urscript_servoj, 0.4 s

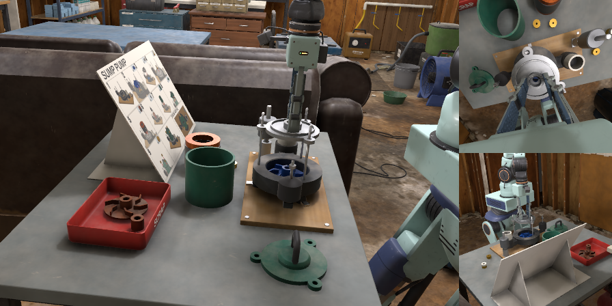R joints -18 13 -52 129 15 44 -34, 333 -175 173, 0 0 -100, -18 -98 0, 39. Torso joints 373. Base. Camera 572 711 481, -10 -91 -40, -99 9 5
servoj([-0.3145, 0.2262, -0.9124, 2.2503, 0.2604, 0.7647, -0.5920])
rq_move(183)
set_torso([0.373])
set_base([0.000, 0.000, 0.0000])

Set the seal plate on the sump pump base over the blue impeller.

servoj([-0.2100, 0.3359, -0.8151, 2.2875, 0.4060, 0.6531, -0.7209])
rq_move(202)
